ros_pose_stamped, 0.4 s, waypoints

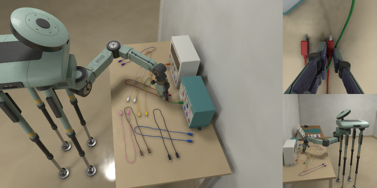R 777 2 23, 20 -14 -97, -59 -81 0, 12. Base. Camera 477 -896 1175, 9 63 -77, 99 -14 0
pose: {position: {x: 0.7772, y: 0.0018, z: 0.0230}, orientation: {x: 0.944, y: -0.306, z: 0.117, w: 0.036}}
gripper: {position: 0.0118}
base: {forward: 0.0000, left: 0.0000, turn_left: 0.000}

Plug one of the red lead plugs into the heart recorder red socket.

pose: {position: {x: 0.7727, y: 0.0304, z: 0.0688}, orientation: {x: 0.946, y: -0.301, z: 0.117, w: 0.036}}
gripper: {position: 0.0000}
base: {forward: 0.0001, left: 0.0000, turn_left: 0.000}
